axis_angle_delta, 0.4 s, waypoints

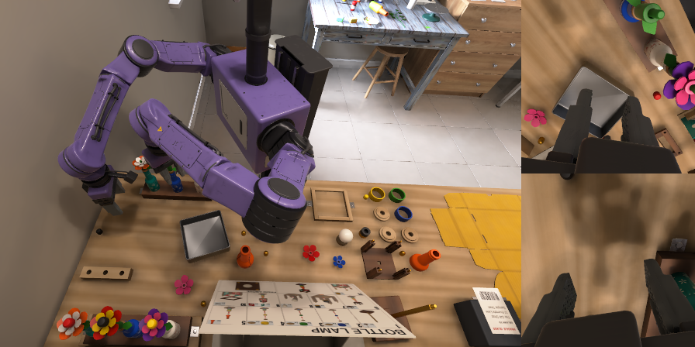R 550 50 125, 0 0 -100, -29 -96 0, 67. L 371 112 228, 0 -1 -100, -97 -25 0, 31. Base. Camera 382 580 833, -32 -49 -81, -87 48 5

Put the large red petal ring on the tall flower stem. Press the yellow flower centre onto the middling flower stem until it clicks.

right position: 0.0 0.0 0.0; rotation: 0.06 0.93 -0.37 0.1
left position: -0.4 16.9 -7.8; rotation: 0.08 0.09 -0.99 5.0
base: 0.0 0.0 0.0
